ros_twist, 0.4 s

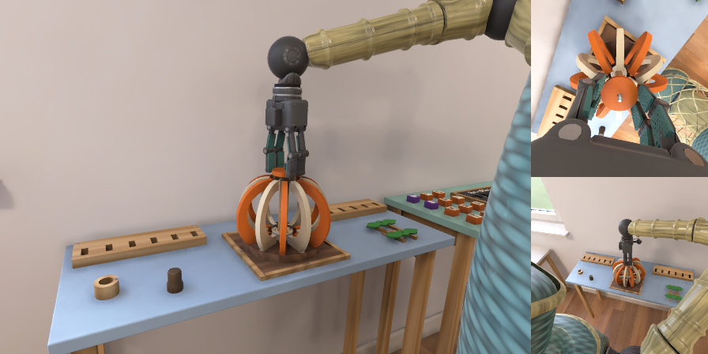R 655 -140 198, -1 -1 -100, -100 -9 1, 53. Camera 106 321 348, 78 -58 -24, -59 -81 3

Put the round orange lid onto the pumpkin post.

twist: {linear: {x: 0.001, y: 0.000, z: -0.012}, angular: {x: 0.00, y: 0.00, z: 0.00}}
gripper: {position: 0.043}
